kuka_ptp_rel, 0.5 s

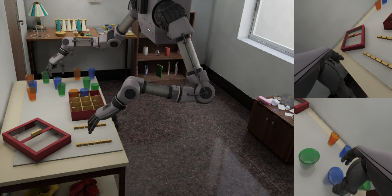R joints 18 35 65 54 -56 -36, 531 -525 127, -1 0 -100, 97 25 -1, 67, tips 15 5 124, 24 87 125, 5 88 126, -11 40 66, -27 38 59. L joints -26 28 130 24 -63 2, 350 320 193, 0 0 -100, -96 28 0, 96, tips 15 12 123, 26 -105 124, 5 -106 125, -16 -106 122, -40 -102 103. Torso joints 603. Base. Camera 524 1327 862, -30 -84 -45, -95 31 6

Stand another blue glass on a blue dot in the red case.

R: PTP_REL {A1 0.91, A2 -0.66, A3 -2.40, A4 0.18, A5 0.87, A6 -1.73}
R: SET_thumb({thumb_x 0.0, thumb_y 0.9, thumb_z 0.0})
R: SET_index({index_x -0.1, index_y -1.1, index_z 0.0})
R: SET_middle({middle_x 0.0, middle_y -1.1, middle_z 0.0})
